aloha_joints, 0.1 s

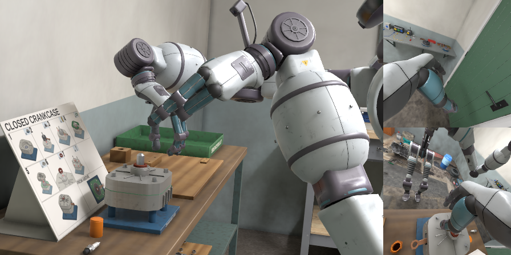R joints 111 22 -76 81 120 -99 -85, 676 34 1052, -1 1 -100, -86 51 1, 45, tips 21 25 153, 34 90 155, 9 91 154. L joints 37 56 33 139 25 -115 108, 532 589 1232, 79 5 -61, 9 -100 4, 68, tips 21 2 153, 21 -118 155, 9 -54 93. Torso joints 438. Base. Camera 272 1553 1380, 21 -96 -17, -97 -23 7
[0.643, 0.979, 0.580, 2.420, 0.441, -2.014, 1.892, 0.57, 0.021, 0.002, 0.153, 0.021, -0.118, 0.155, 0.009, -0.054, 0.093, 1.935, 0.382, -1.328, 1.419, 2.102, -1.731, -1.482, 0.38, 0.021, 0.025, 0.153, 0.034, 0.090, 0.155, 0.009, 0.091, 0.154, 0.438, 0.000, 0.000, 0.000]

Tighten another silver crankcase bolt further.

[0.644, 0.979, 0.580, 2.419, 0.441, -2.013, 1.892, 0.57, 0.021, 0.002, 0.153, 0.021, -0.118, 0.154, 0.009, -0.054, 0.093, 1.937, 0.371, -1.329, 1.407, 2.102, -1.762, -1.517, 0.38, 0.021, 0.025, 0.153, 0.034, 0.090, 0.155, 0.009, 0.091, 0.154, 0.438, 0.000, 0.000, 0.000]
